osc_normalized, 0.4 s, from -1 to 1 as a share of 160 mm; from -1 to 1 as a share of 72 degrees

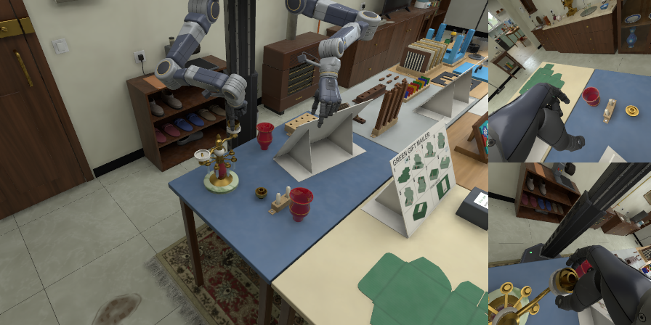R 355 -193 244, 0 0 -100, -94 34 0, 60, tips 15 9 125, 24 84 125, 7 84 126, -10 40 66, -22 39 59. L 575 51 343, -4 -17 -98, -97 25 0, 48, tips 15 -4 124, 15 -89 125, 6 -44 74, -10 -40 66, -21 -40 59. Base. Camera 1410 -500 917, -74 25 -63, 32 95 0

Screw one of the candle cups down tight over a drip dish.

[0.001, 0.008, -0.005, 0.000, 0.000, 0.000, 0.39, 0.005, 0.078, 0.000, 0.000, -0.081, 0.002, 0.000, -0.092, 0.000, 0.000, 0.000, 0.000, 0.000, 0.000, 0.000, 0.002, 0.001, -0.001, 0.000, 0.000, 0.000, 0.00, 0.000, 0.000, 0.000, 0.000, 0.000, 0.000, 0.000, 0.000, 0.000, 0.000, 0.000, 0.000, 0.000, 0.000, 0.000, 0.000, 0.000, 0.000]
